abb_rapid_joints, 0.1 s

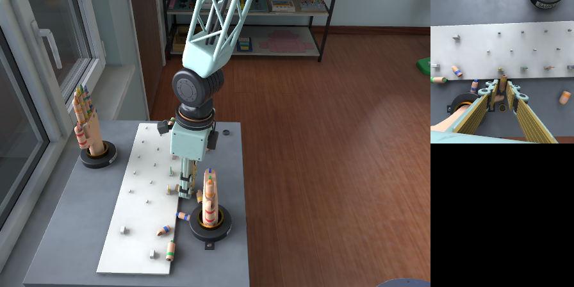R joints 17 66 97 15 11 -22, 829 -220 812, 12 1 -99, -16 -99 -3, 26. Torso joints 329. Base. Camera 741 404 1544, 1 -74 -67, -100 -2 1
MoveAbsJ [16.5,65.6,97.4,14.9,10.8,-21.6], vmax, fine, tool0;
g_MoveTo 26.5;
Set_torso [329.1];
Set_base [0.0,0.0,0.0];

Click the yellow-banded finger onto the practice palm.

MoveAbsJ [16.5,65.7,97.4,14.9,10.8,-21.6], vmax, fine, tool0;
g_MoveTo 0.5;
